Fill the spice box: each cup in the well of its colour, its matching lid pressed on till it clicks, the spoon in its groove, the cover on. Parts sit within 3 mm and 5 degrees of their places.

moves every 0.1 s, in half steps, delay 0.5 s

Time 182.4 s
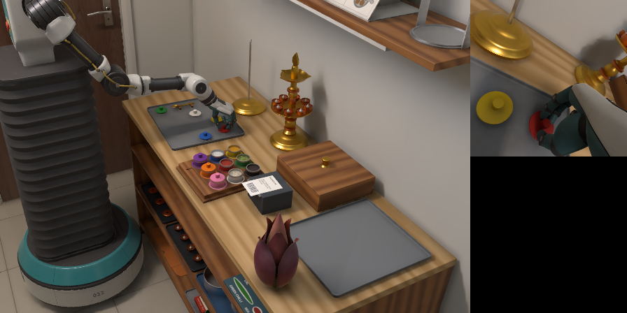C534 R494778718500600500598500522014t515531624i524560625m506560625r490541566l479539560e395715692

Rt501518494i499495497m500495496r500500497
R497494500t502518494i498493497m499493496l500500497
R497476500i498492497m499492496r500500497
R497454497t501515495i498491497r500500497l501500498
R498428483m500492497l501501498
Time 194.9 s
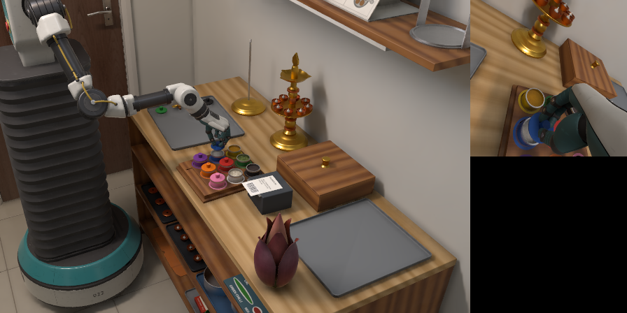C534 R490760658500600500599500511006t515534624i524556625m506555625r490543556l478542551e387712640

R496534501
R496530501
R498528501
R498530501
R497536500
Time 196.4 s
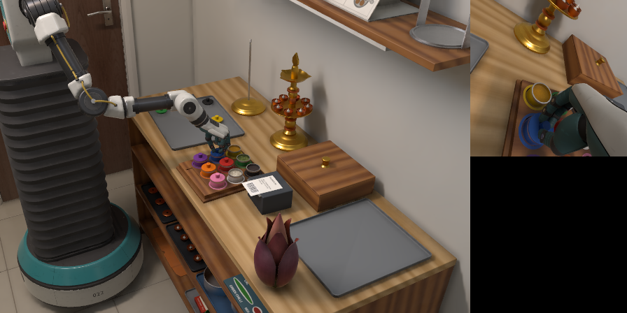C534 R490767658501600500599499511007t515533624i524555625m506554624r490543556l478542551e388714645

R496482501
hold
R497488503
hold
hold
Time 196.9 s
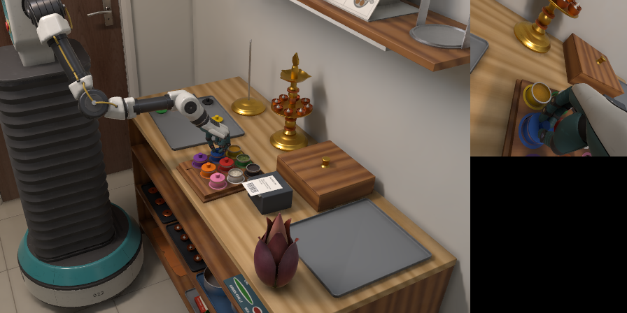C534 R490767658499600500599501511006t515534624i524555625m506555625r490543556l478542551e387714642

hold
R498506501
R498512501
R498510501
R498502501
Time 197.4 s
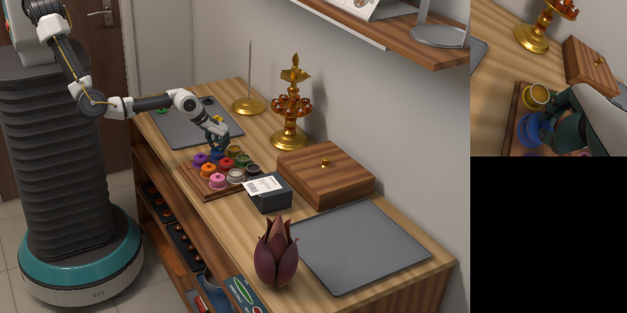C534 R490765658500600500599500511006t515534624i524555625m506555625r490543556l478542551e386714642

hold
hold
Rt501508497i499495498m500496498
Rt501500500i500500501m500499500
Rt500498500i500502500m500502500
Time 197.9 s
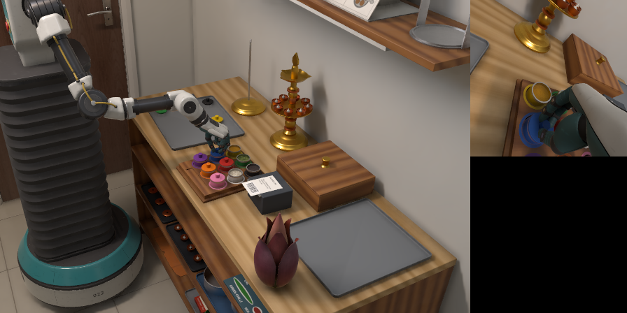C534 R490767658500600500599500511006t515534624i524555625m506555625r490543556l478542551e386714643

R497496500t500496500i500505500m500504500
R496480501t500491500i501513500m500513500r500499502l500499501
R494460505500498500500t500490500i501514500m500514500r500497503l501497503
R483452523500486500500t500496500i499510500m500510500r500498506l500499504
R469458543500472500500i499503500m500503500r500499504l500499503
R458470558500462500500i499499500m500499500r500500503l501499506
R455480561500460500500r500500502
R453488562501458502500r500500502
R456494562501458502500r500500502
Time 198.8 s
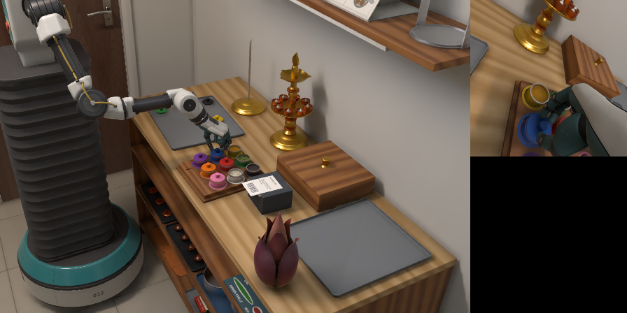C534 R489763659500600500599500512030t515524624i525568625m506568625r490541558l478540552e386713640

R456496562501458502500r500500502
R456498562500460500500r500500502
R455498561500460500500r500500502
R453498562500460500500
R454496563501460502500
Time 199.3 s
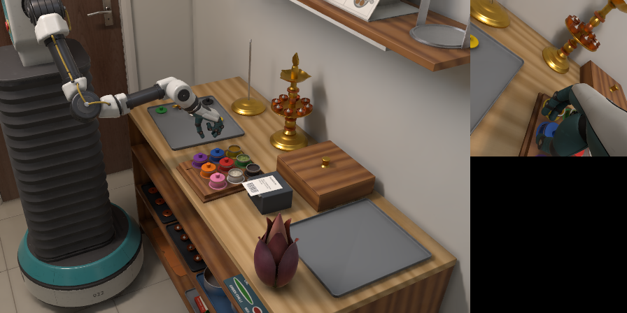C534 R479758672500600500591500543029t515525624i524569625m506568625r490540563l479539559e381714637

R456496562501460502500
R457496561501460502500
R456498562500458500500
R456498562500458500500
R453498562500460500500
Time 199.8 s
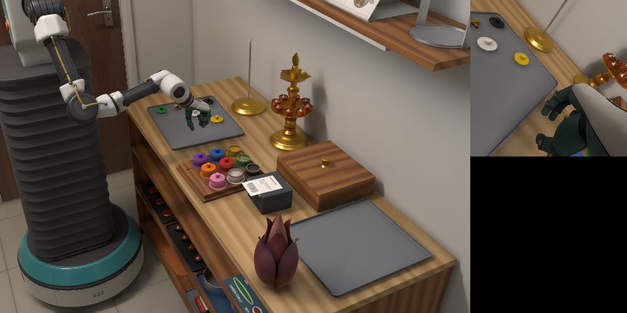C534 R468758687500600499570500571029t515525624i524569625m506568625r490540566l479539559e378717641

R455496561501460502500
R456498562501460502500
R456496562500460500500
R455498561500460500500
R455496561500458500500
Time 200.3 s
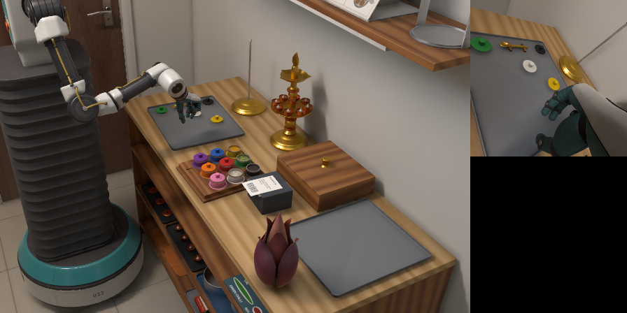C534 R457758701500600500541500591029t515525624i524569625m506568625r490540566l479539559e376722650

R455498561501460502500
R457496561500462500500
R461498555498464501500
R469498543500472500500
R478498530500482500500
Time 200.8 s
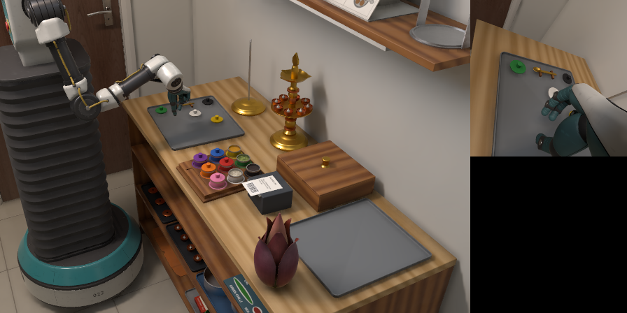C534 R446758716500600500508500600029t515525624i524569625m506568625r490540566l479539559e374726666

R488496513500490500500
R495496504
hold
hold
hold
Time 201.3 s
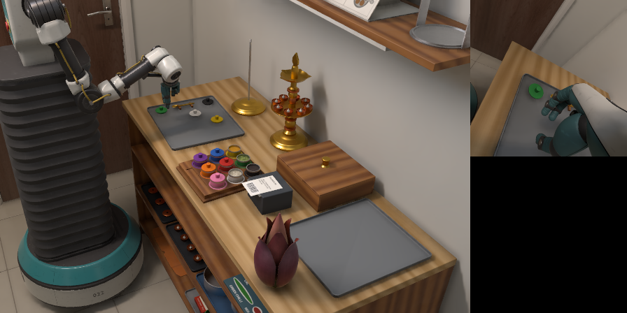C534 R436758729500600500479500598029t515525624i524569625m506568625r490540566l479539559e372727681

hold
hold
R500498503
hold
hold
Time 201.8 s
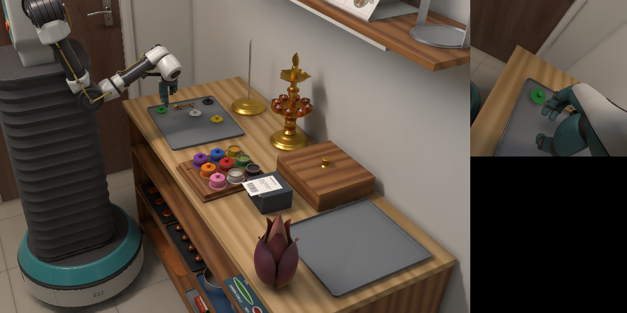C534 R435758730500600500476500597029t515525624i524569625m506568625r490540566l479539559e372727682

hold
R497498503 B500500501
B499498509
B498495524
B497491542
B497487556
B496485565
B496484570
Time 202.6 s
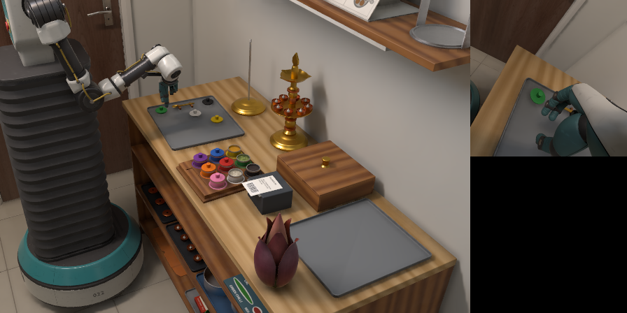C534 R435758731500600500475500597029t515525624i524569625m506568625r490540566l479539559e373727682

B495485569
B496486562
B497488551
B498492536
B499496518
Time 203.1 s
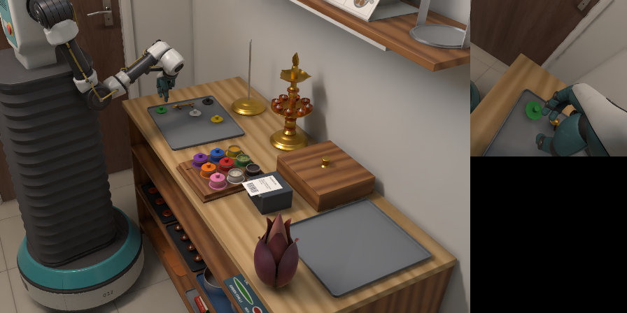C534 R432758745500600500456500590029t515525624i524569625m506568625r490540566l479539559e380727685

hold
hold
hold
hold
R499512498
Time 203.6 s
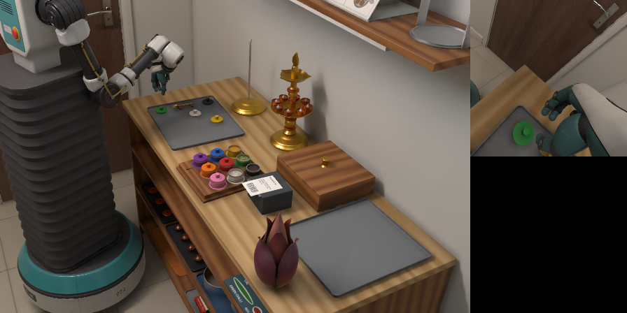C534 R427758756500600500442500582029t515525624i524569625m506568625r490540566l479539559e385727689

R497530500
R496552498
R497562497
R497564497
R499556496
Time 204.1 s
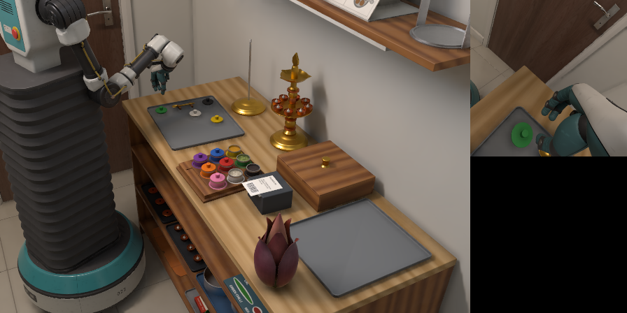C534 R427758756500600500442500582029t515525624i524569625m506568625r490540566l479539559e385727689

R497544497
R499532498
R498516501
hold
hold
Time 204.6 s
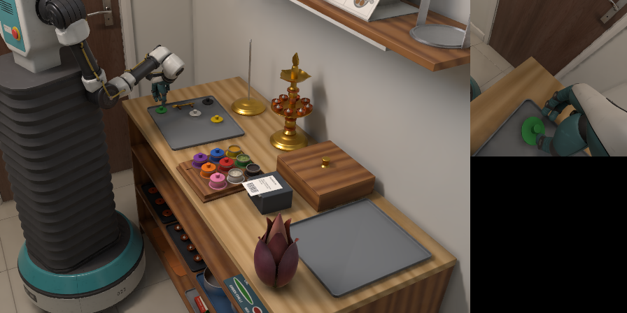C534 R427773756500600500442500582029t515525624i524569625m506568625r490540566l479539559e383728688

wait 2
Rt500504500i500495500m500496500
hold
Rt500504500i500495500m500496500
Rt500504500i500495500m500496500
Ri500495500m500496500
Rt500503500i500494500m500496500
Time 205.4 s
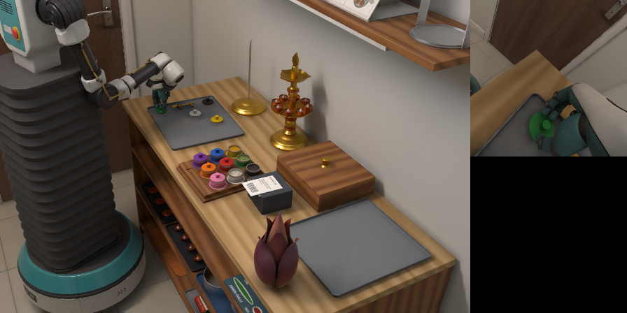C534 R427778755500600500442500582028t515525624i524569625m506568625r490540566l479539559e383728687

Rt500503500i500494500m500495500
Rt500504500i500494500m500495500
Rt500504500i500494500m500495500
Rt500501500i499498499m500499500
Rt501507498i498496498m500497498r500500499
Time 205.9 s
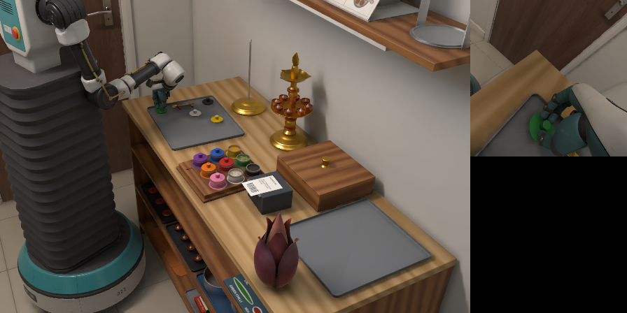C534 R427778755500600500442500582015t515531624i524560626m506562625r490540566l479539559e383728687

Rt501514496i498494497m500495497r500500497l500500498
R497496500t502518494i498492497m500493496
R497478500r500500497l501500497
R502456499500502500500i498490496m499492496r500500497l501501497
R519428494500510500500
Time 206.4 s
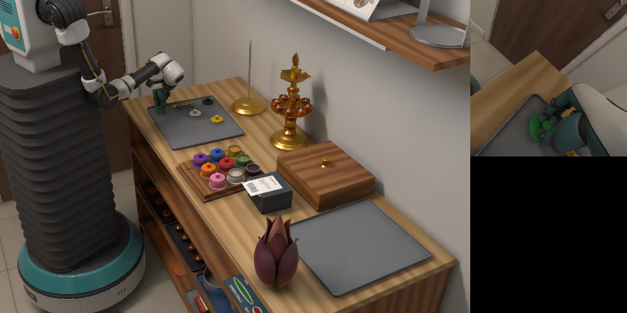C534 R427777755500600500442500582009t515532625i524555626m506558626r490540566l479539559e383728687

R538416486500518500500r500500497l500500498
R558422476500528500500i498491497r500500497l500500498
R573442468500536500500
R579464463500540500500
R578482462500540500500r499501498l500501498
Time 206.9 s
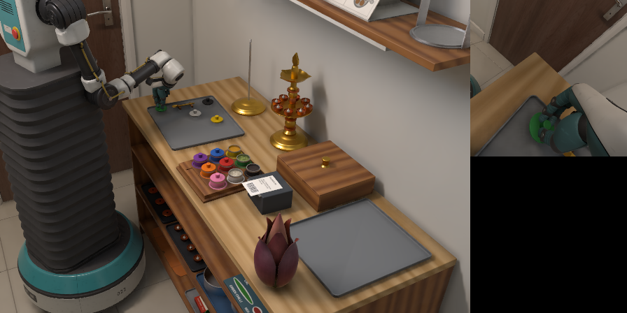C534 R427772755500600500443500582006t515535624i524555625m506557625r490540561l479539556e384728686

R574492460500540500500
R572496458500540500500
R571498457500540500500
R569498454500540500500r500502499l500501499
R566498451500540497500
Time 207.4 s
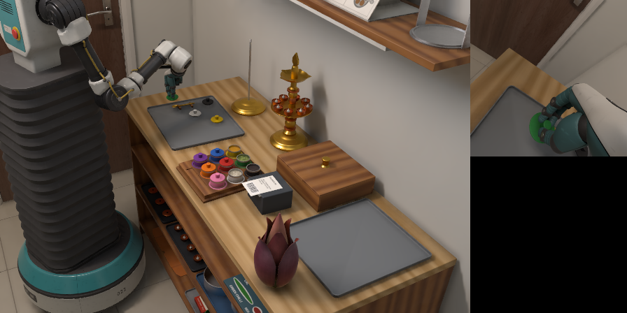C534 R444758748500600500468500595006t515535624i524554626m506557625r491540558l479540553e398724674

R565498449500540497500
R562498449499540498500
R560496448500540500500
R558496445500540500500
R557498443499540498500
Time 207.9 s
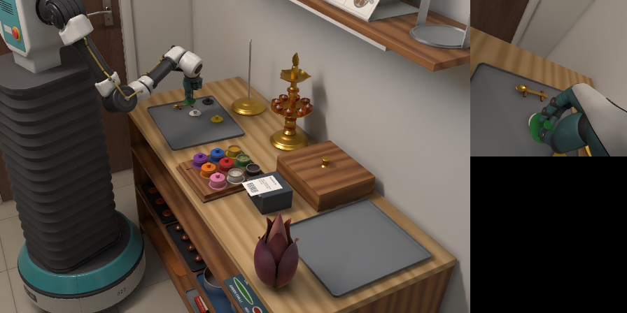C534 R462758738499600500502500600006t515535624i524554626m505557625r490542556l478541551e406719660

R552498441499540498500
R551496440499540498500
R548496437500540500500
R548496437500540500500
R544498435499540498500
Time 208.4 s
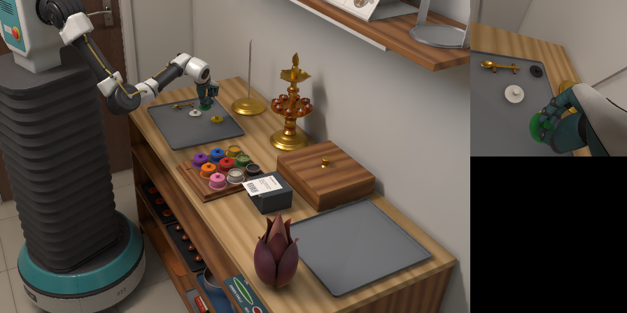C534 R478758724499600500535500594006t515535624i524554626m505557625r490543556l478541551e411712649

R542498432499542498500
R539498432499542498500
R539496429499540498500
R538496428499540498500
R534496426500540500500
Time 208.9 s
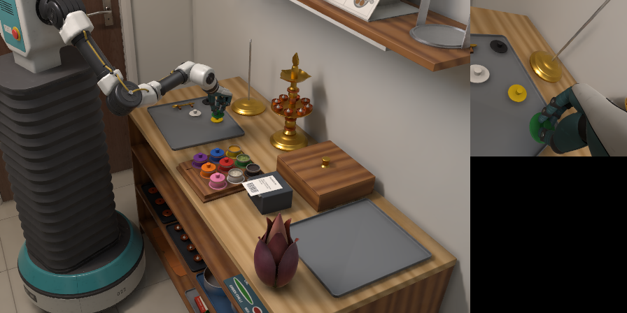C534 R491758709499600500565500576006t515535624i524554626m505557625r490543556l478541551e414706639

R530498424500540500500
R528498423500540500500t501516494m500492497
R527498421499540498500
R526496420499540498500
R523498417499542498500
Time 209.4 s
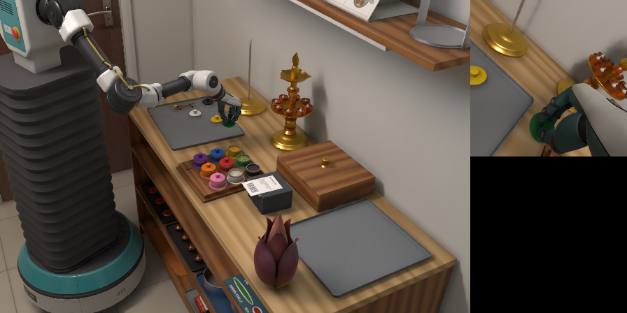C534 R502758692500600500587500549006t515535624i524554626m505557625r490543556l478541551e415699632

R520500414500542500500
R516502417500540500500
R514502422500536500500
R509504440500526500500
R506506461500518500500
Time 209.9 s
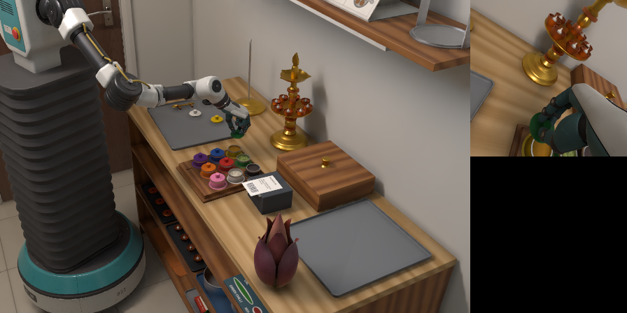C534 R509758672500600500599500517006t515535624i524554626m506558625r490543556l478541551e417691626

R500504482
R498500494497504500500
hold
hold
hold
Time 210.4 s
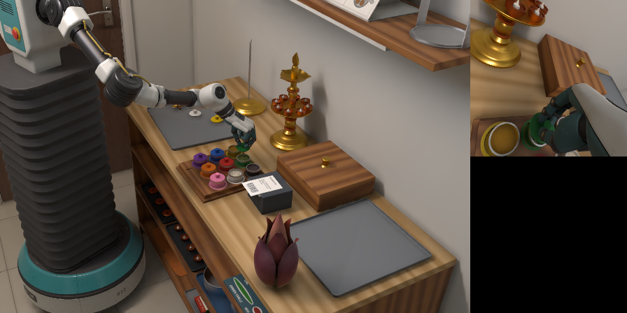C534 R513759653500600501599500488006t515535624i524554626m506558625r490543556l478541551e418687623

hold
R500494503
hold
Rt501515495i497491496m500491496
R497496503
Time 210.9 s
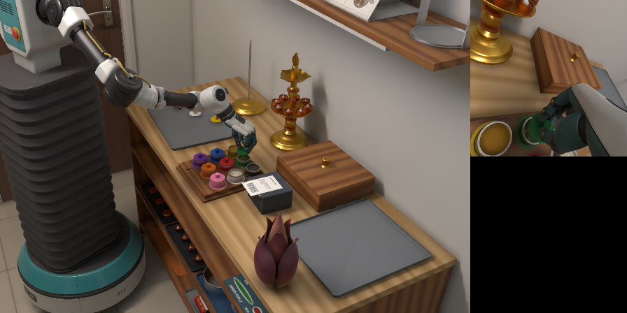C534 R514760652500600500599500485006t515535624i524554626m506558625r490543556l478541551e417688623

hold
hold
R497512500
R497528500
R496534501
R497530503
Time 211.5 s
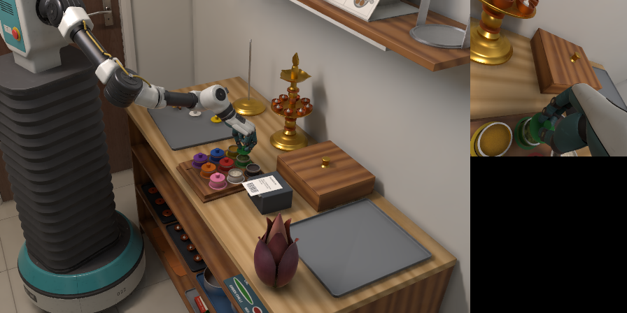C534 R514760652500600500599500485006t515535624i524554625m506558625r490543556l478541551e418688624

R497530503
R498532501
R497534500
R497542500
R497544500
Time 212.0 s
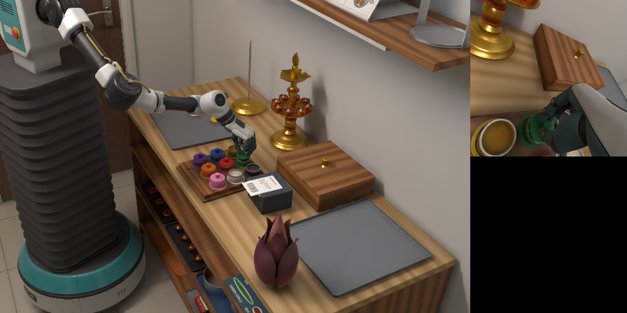C534 R514766652500600500599500485006t515535624i524554625m506558625r490543556l478541551e416695627

hold
hold
R495540497501502502500
R493528498
R493514498
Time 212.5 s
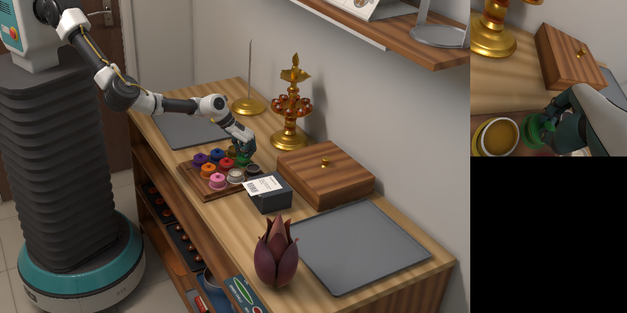C534 R514767652501600499599499486006t514534624i523553625m506557625r490543556l478541551e416698632

R494502500
R494492500
R496484501
R494480502
R495482504
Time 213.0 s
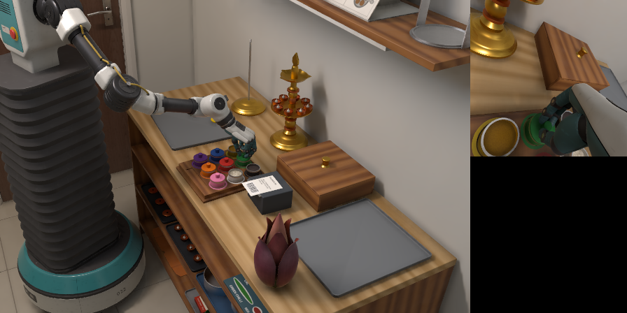C534 R514767652500600500599500485006t514534624i523553625m506557625r490543556l478541551e416697631

hold
hold
hold
R498504501
R498512501
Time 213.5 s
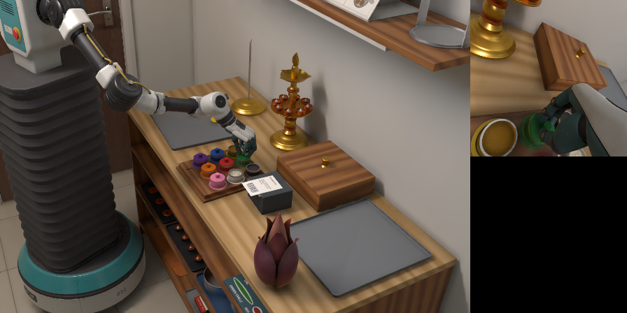C534 R514765652500600500599500485006t514534624i523553625m506557625r490543556l478541551e416694627

R497510500
hold
hold
hold
R498500501t501508498i499496499m500496499
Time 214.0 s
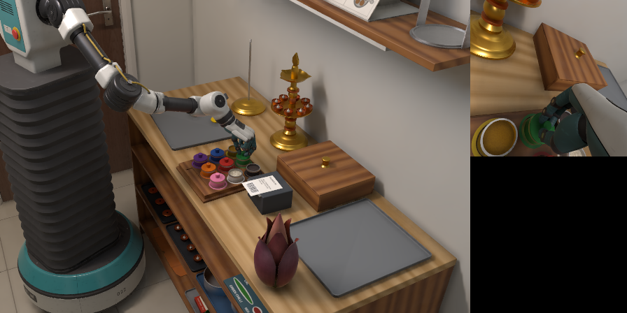C534 R514767652500600500599500485006t514534624i523553625m506557625r490543556l478541551e416695628

Rt499500500i500499500m500499500
Rt500498500i500502500m500502500
R497494500t500496500i500504500m500504500
R497476503t500490500i501514500m500511500r500499502l500499501
R496458511500498500500t501489500i501516500m500511500r500497503l501498505
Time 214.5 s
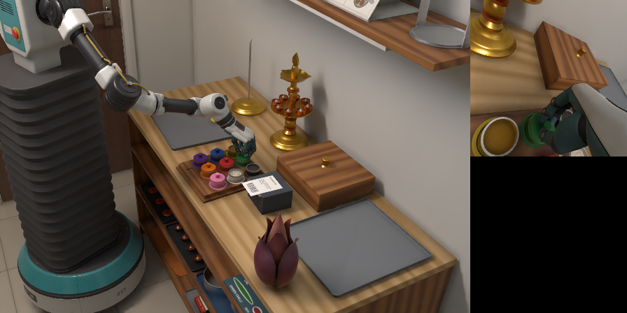C534 R514767652500600500599500485006t514534624i524554625m506557625r490543556l478541551e415696628

R488448542500492500500t501495500i500511500m500507500r500498506l500499504
R477454578500484500500i499503500r500499504l500499503
R468468604500480500500t500502500l500499504
R465482615500478500500r500500502l501499504
R464492621500476500500r500500502l501500504
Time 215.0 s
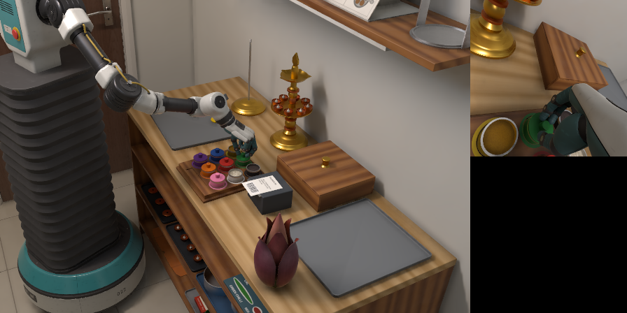C534 R514764652500600500599500485026t514525624i525565625m506567625r490541558l478540552e416693626

R466496619500474500500r500500502l501500502
R466498619500474500500r500500502
R465498618500476500500r500500502
R464498621500476500500r500500502
R465498618500476500500
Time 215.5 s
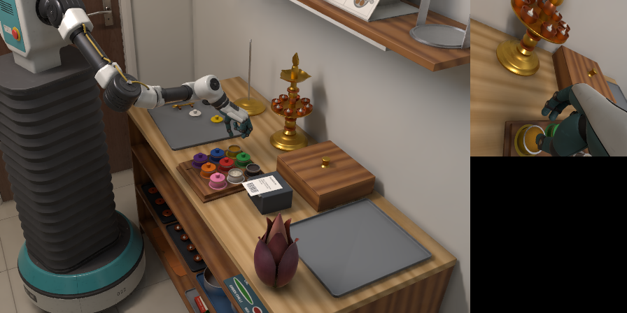C534 R506757676500600500600500501029t515525624i524568625m506569625r490540563l479539558e415698630

R465498618500476500500
R465498618500476500500
R465498618500476500500
R465498618500476500500
R465496618501476502500
